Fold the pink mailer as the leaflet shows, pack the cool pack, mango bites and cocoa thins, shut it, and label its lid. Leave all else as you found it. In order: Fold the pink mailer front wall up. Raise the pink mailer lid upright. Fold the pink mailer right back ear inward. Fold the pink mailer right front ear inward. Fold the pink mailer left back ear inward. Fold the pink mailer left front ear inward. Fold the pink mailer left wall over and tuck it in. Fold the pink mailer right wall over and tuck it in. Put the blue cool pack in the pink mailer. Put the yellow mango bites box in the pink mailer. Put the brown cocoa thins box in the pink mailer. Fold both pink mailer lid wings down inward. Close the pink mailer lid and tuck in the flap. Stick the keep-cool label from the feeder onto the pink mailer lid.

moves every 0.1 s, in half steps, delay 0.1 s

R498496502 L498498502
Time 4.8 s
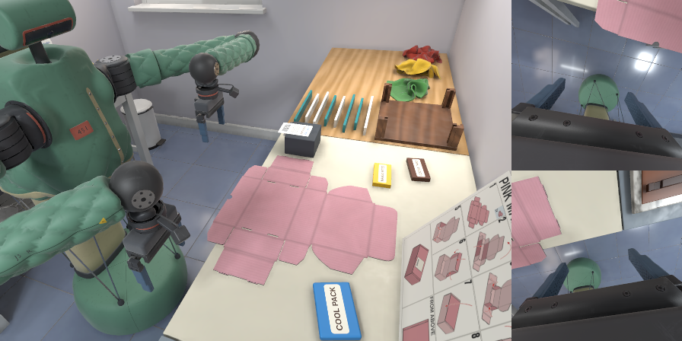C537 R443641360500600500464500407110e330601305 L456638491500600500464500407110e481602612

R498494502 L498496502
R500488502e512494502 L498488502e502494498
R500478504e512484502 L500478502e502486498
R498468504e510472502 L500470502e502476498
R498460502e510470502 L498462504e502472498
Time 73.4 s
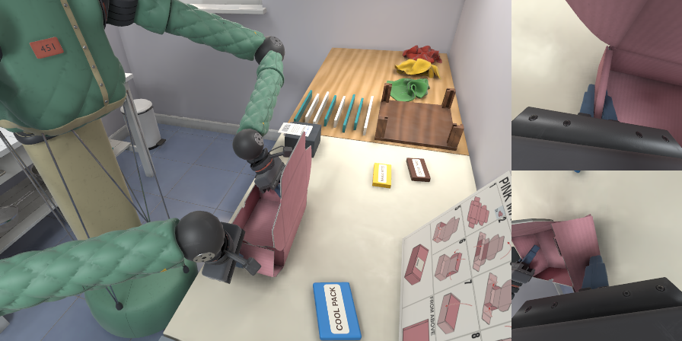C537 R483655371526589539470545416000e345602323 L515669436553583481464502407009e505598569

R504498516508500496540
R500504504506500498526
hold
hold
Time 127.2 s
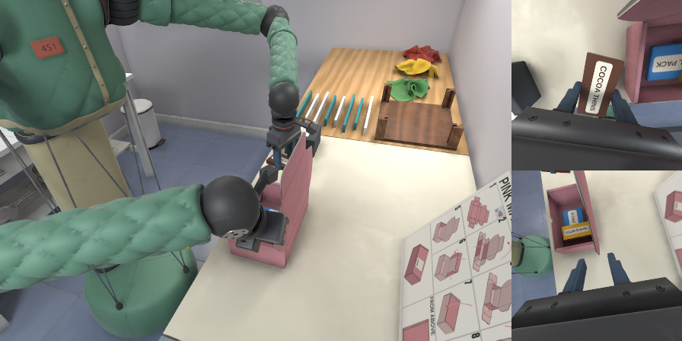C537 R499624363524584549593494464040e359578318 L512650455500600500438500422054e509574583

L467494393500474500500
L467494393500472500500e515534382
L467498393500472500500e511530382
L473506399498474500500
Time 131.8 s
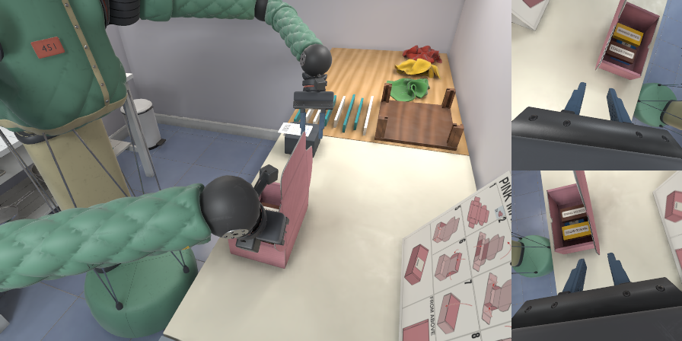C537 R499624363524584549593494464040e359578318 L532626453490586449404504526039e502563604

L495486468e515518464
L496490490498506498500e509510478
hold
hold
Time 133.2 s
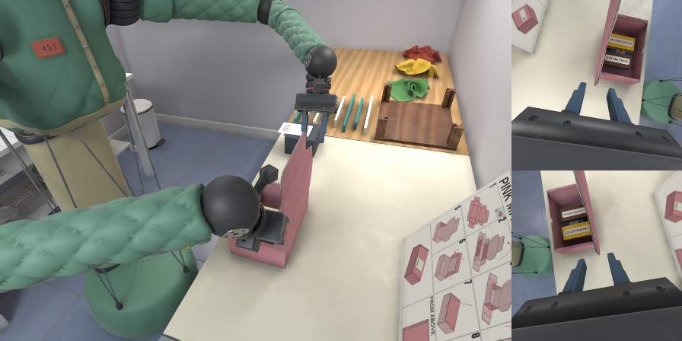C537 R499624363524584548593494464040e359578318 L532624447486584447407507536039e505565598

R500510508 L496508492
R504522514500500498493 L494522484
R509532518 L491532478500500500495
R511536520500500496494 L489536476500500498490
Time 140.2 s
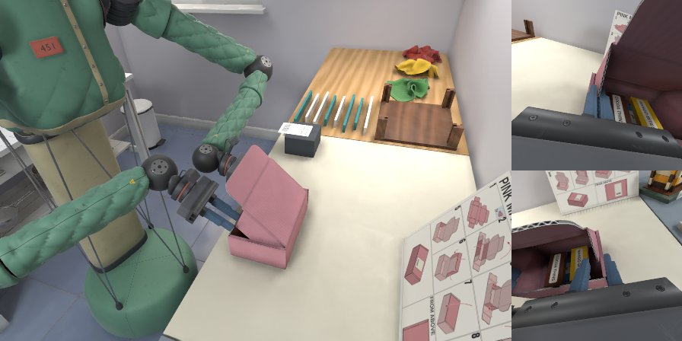C537 R477641390578558474472495404030e333611327 L504649437592518466466498406002e493615572

R471432469479446535505
R491426472479446535500
R509420472481448537504e543364451
R529416473481450539500e567372466
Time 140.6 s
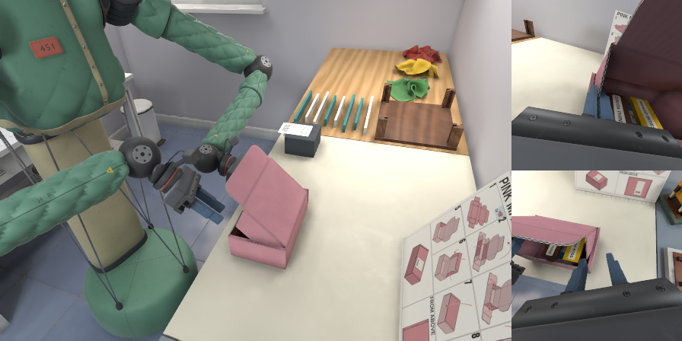C537 R472629385569572490507480402035e332591316 L504649437592518467466498406002e493615572

R539414477481450539504
R544422493481450539500
R542442515481450537504
R541472549479450535500
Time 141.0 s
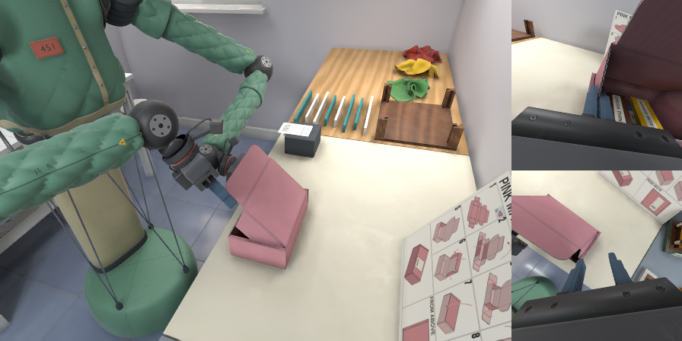C537 R480613380549587501547475415043e347568311 L504649437592518467466498406002e493615572

R540500575479450533505
R539520593479452531500e638476554
R537524593479454527503e630482560
R529526587483458525500e616486561
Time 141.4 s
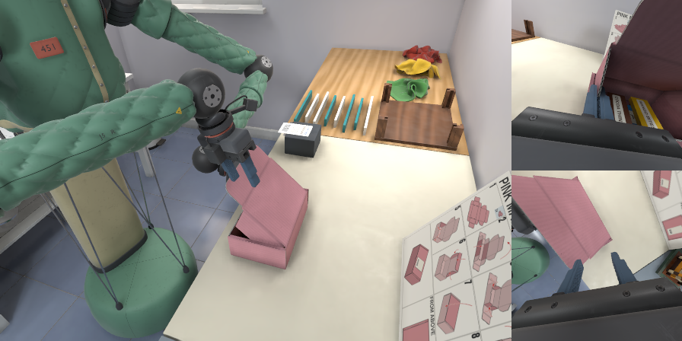C537 R489612396524597500581480445055e378557322 L504649437592518466466498406002e493615572

R514530574487466522500
R493536548492480514500
R475538525498492508500
R470544509502498506500
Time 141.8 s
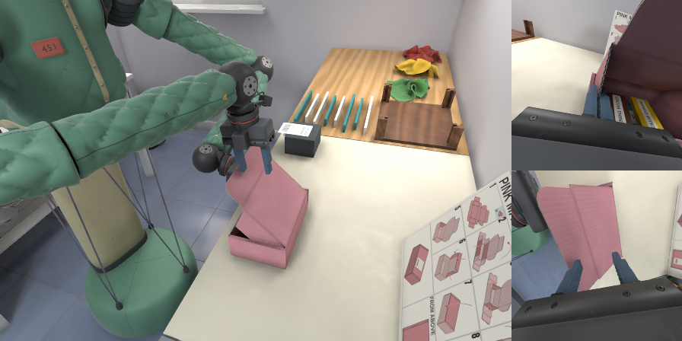C537 R492618408512599496592487464055e390557329 L504649437592518466466498406002e493615572

R478546505504500508505
R492550502504502510500 L498498500
R502550500504500510500
R512546496504500510500
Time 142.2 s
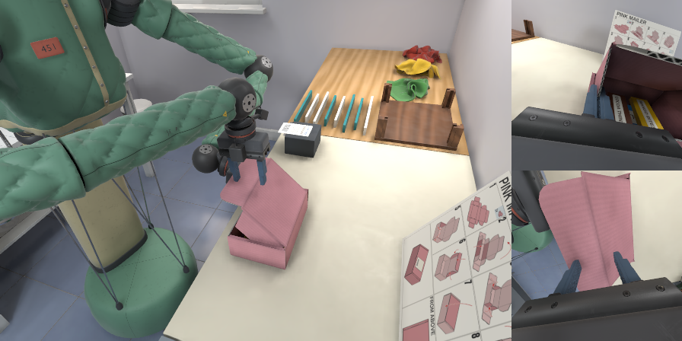C537 R489629410505600498593495464060e390564330 L504650437592518466466498406002e493615572

R518540491502500504485
R520528489491500478500
R518518489481500453469e478506487
R514514490476502439500
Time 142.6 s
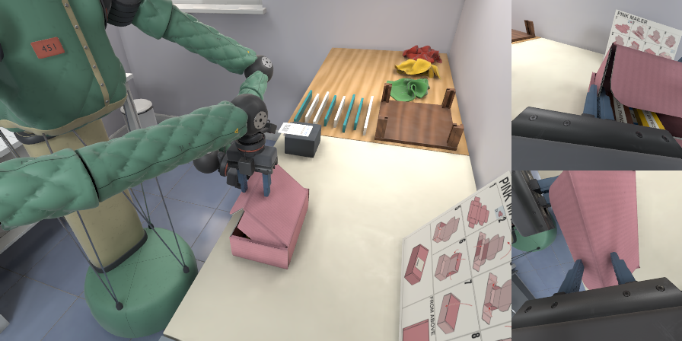C537 R492636409506600498593493465046e390567331 L505650437593518467467498406002e493616572

R514510492478502439490 L496492498500500502520
R514506494483500450490
R510504496487500464500 L498496500
R508498496493500480500
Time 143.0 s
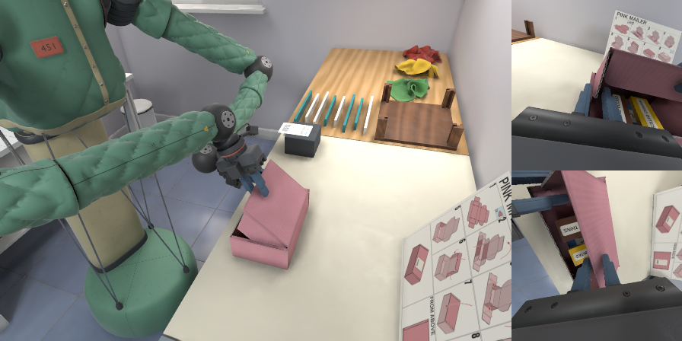C537 R495637407545588483582452469021e384569328 L504649437593518467466498406022e493615572

hold
hold
hold
hold
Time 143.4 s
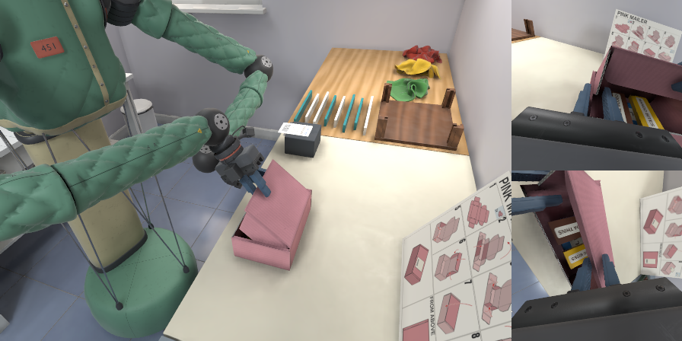C537 R496637407552583480578444470021e383571327 L504650437592518467466498406022e493615572

hold
L496496500
L492496502500500502500
L484490504506500516500
R496500500498500498500 L476482509511500532500
R490508502498500492500 L468472513517500548500e516474504
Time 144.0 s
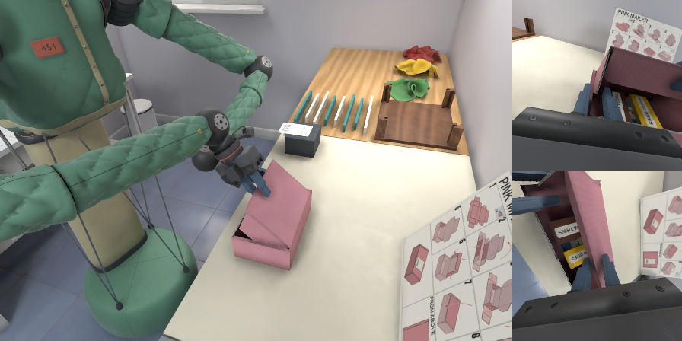C537 R496637407552583480578444470021e383571327 L503649438591526467467498406022e493614573

R484516504496500488506 L465470521522500555500e522466507
R478524507496502486500 L469466547523504551500e521450533
R478524507494502486512 L478466577525510543503e516434568
R478526509496500488500 L493470596529520523500e511416592
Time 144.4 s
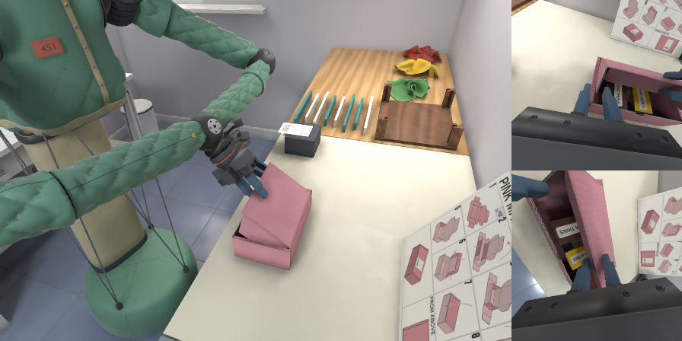C537 R494640408558579478574438472028e381574327 L497644443577557472466499406022e496608577

R478528509498500494511 L503476602534530505503e505408602
R476526507504500508500 L509482604538540493500e495402604
R476520507509500524500 L511486604540544487500
R480512507513500532500e518480503 L513488602538546483500
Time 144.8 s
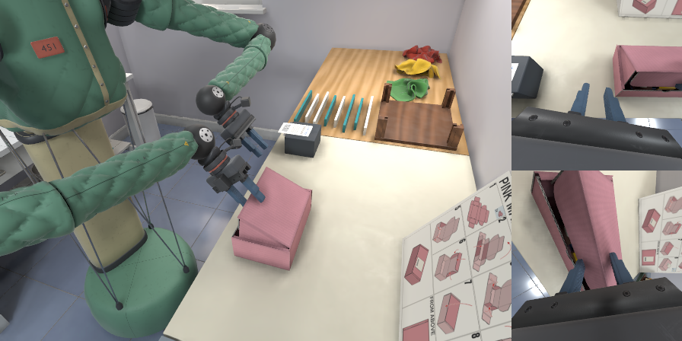C537 R490647410558578478573438472046e379578327 L498639466566569472445521419027e496584604

R482506505513500534504 L511492602538548483500
R484504502513500534500 L511494604538548483500
R486504502513500536500 L511496604535550481504
R488508502513500536500 L511502602533548477500
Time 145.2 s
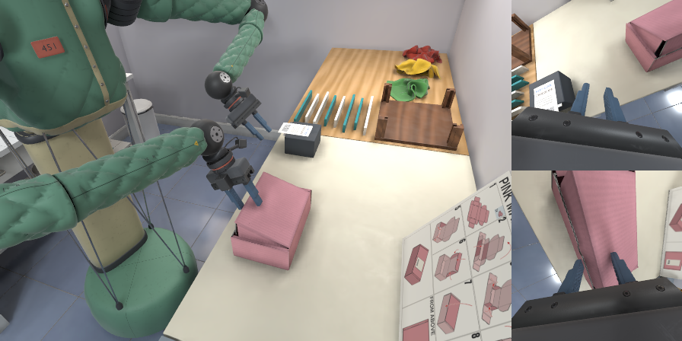C537 R487648411541590484584456468051e381574327 L500638485565569469428544446027e489569621

R488508502513500534503 L511504602531548473507
R488514504515500534500 L511508600529546467500
R490520502513500532500 L513508598525546463503
R492522502509500524500 L511512596521544459500
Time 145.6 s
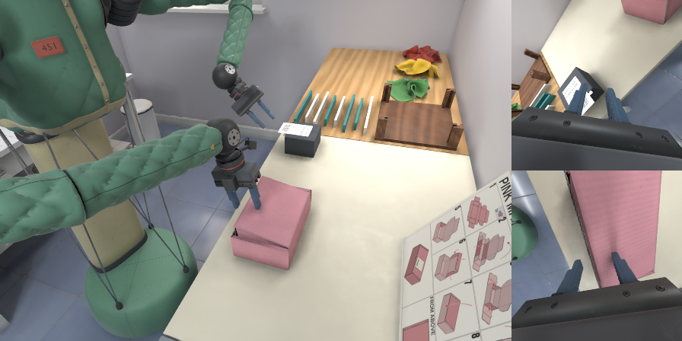C537 R485650411518598493592481465054e385573329 L503639505566564461426566484034e475549640

R494520500506500516500 L511512594519542457500
R494516500 L506510576515534464500
R496514500e510504508 L501506552509526474500
Re510502508 L499502524504514486500
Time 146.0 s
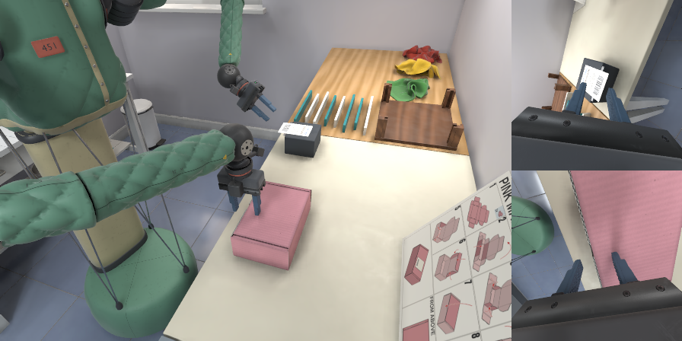C537 R484655412505600498593495464054e387576331 L506642524569551450447584513037e463534649

R498498498 L500498508502504496503
R498482498
R504462496500500500495 L498498500500500500500
R530448489
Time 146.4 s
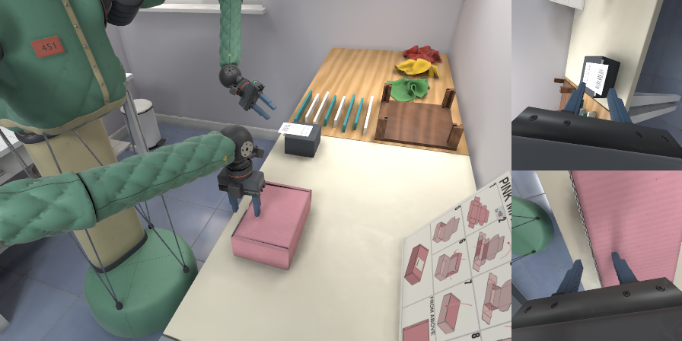C537 R484653412505600498593495464054e387574331 L506642527569549447453586518040e462531650

R557448478500500502486
R577456470
R583468466500500502492e551480533
R587472466e551482535
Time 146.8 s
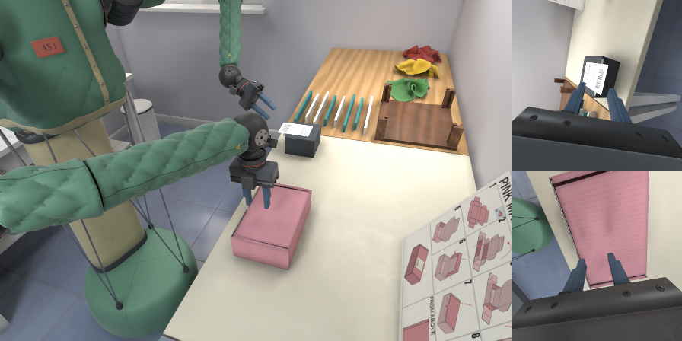C537 R495645408504600498593496464040e392570333 L506642527569548446453587518040e462531650

R583470466500500500496e551484537
R567474472e545492535
R549480479500500500500e537496531
R524488487e525498521
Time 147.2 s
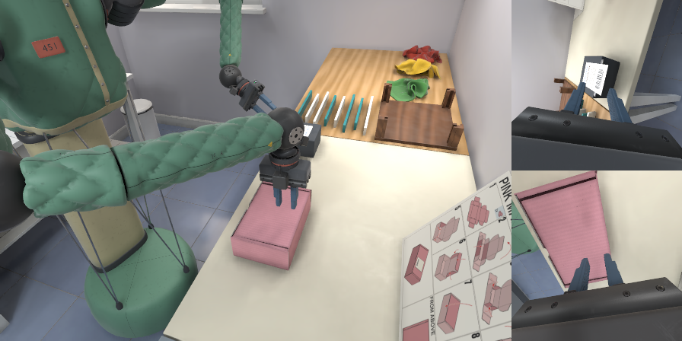C537 R513640401503600499593497464028e402566340 L506643527569549446453586518040e462531650

hold
hold
hold
L504510496498500490497
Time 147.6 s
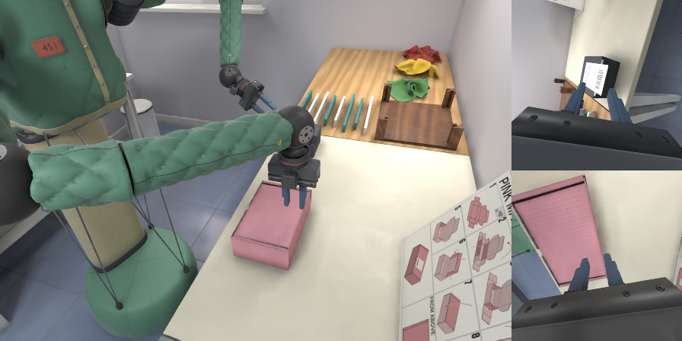C537 R515639400503600499593497464028e403565340 L506642527569548446453587518040e462531650

L512526492493500480493
L518540485489500470500
L524542483487500466494
L527534477489500472500
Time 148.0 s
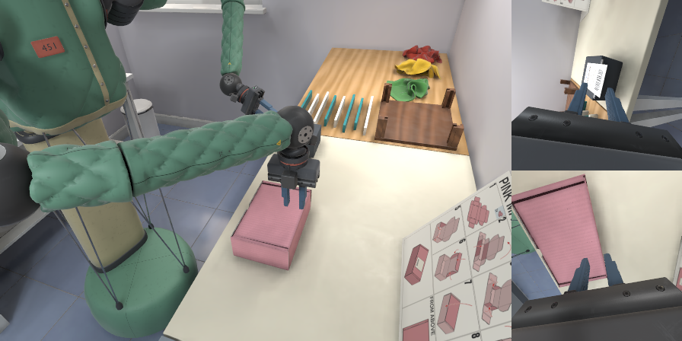C537 R515639400503600499593497464028e403565341 L508647526574538444464592514033e466539647

L531520473491500480496
L527510475496500486500
L521504481498500492500
L510498490
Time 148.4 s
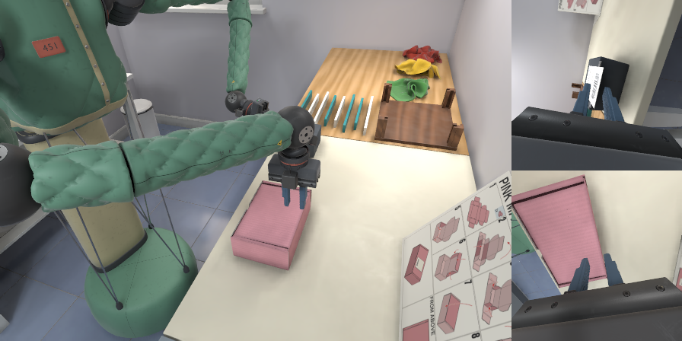C537 R515639400503600499593497464028e403565340 L515653521579522442479597508023e473552642

L504496496500500498500
hold
L498498500500500500476
hold
